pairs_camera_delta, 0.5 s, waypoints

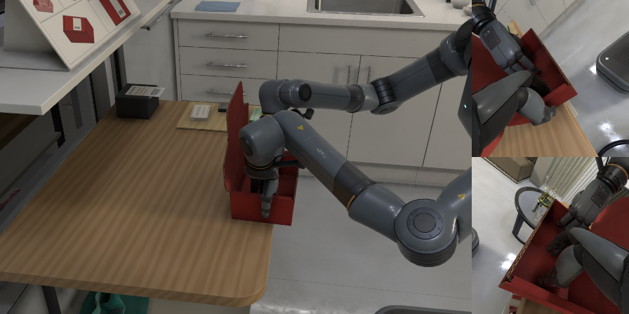R 92 61 1247, 0 84 54, -26 52 -81, 52, tips 17 12 124, 27 80 125, 6 81 125, -16 81 121. L 69 125 1118, -5 96 27, -14 26 -96, 5, tips 16 -37 121, 25 -58 122, 6 -60 122, -14 -62 120. Base. Camera 1487, 1 -86 -51

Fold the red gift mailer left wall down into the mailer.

R: position x=-1 y=+0 z=+2 rotation rx=+0.0 ry=-0.4 rz=-0.2 grip=+1 thumb thumb_x=+0 thumb_y=+0 thumb_z=+0 index index_x=+0 index_y=+1 index_z=+0 middle middle_x=+0 middle_y=+0 middle_z=+0 ring ring_x=+0 ring_y=+0 ring_z=+0 | L: position x=-1 y=+2 z=+2 rotation rx=+10.9 ry=+1.4 rz=-1.5 grip=-5 thumb thumb_x=+4 thumb_y=-23 thumb_z=-9 index index_x=-1 index_y=+13 index_z=-4 middle middle_x=+0 middle_y=+5 middle_z=-2 ring ring_x=+0 ring_y=+3 ring_z=-1 | base forward=+0 left=+0 turn_left=+0.0
